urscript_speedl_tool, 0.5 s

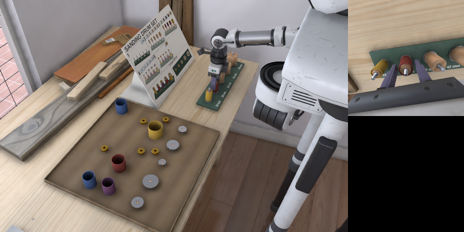R 191 893 1114, 0 100 0, 37 0 93, 46. Base. Camera 952, 1 70 71, 100 -1 0

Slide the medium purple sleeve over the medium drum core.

speedl(in_tool([0.005, -0.017, -0.072, 0.00, 0.00, 0.00]), a=5)
rq_move(149)
set_base([0.000, 0.000, 0.000])
